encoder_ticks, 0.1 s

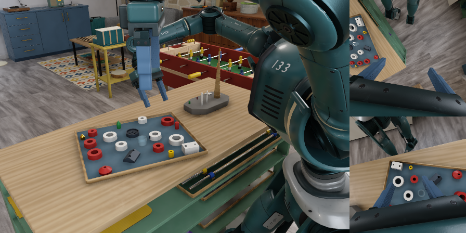R joints 110 54 -123 83 -47 89 -117, 434 -291 193, -38 37 -85, 69 72 0, 72. L joints 148 35 -115 96 -44 98 -126, 383 163 452, 0 0 -100, 0 100 0, 110. Torso joints 429. Base. Camera 308 679 622, 6 -89 -45, -100 -6 -1
3297,2660,652,2992,1516,3057,721,72,3732,2447,739,3141,1548,3165,611,110,429,0,0,2048

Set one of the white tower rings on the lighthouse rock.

3197,2651,660,2858,1560,3054,660,72,3732,2448,739,3140,1548,3166,610,110,428,0,0,2048
